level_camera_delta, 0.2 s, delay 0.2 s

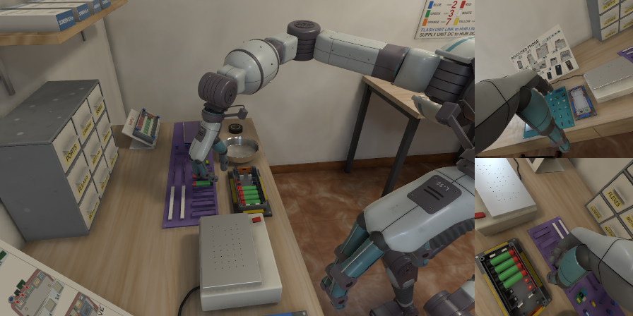R -61 540 728, 31 93 22, -76 37 -53, 21, tips 21 37 153, 33 79 155, 9 78 154. L 193 351 244, 0 100 0, 95 0 31, 119, tips 22 14 152, 30 -130 154, 6 -130 154. Base. Camera 621, 0 56 83, 100 0 0

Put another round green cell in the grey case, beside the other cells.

R471503506484429512500t500500500i500500500m500500500 L500500501 B500500500
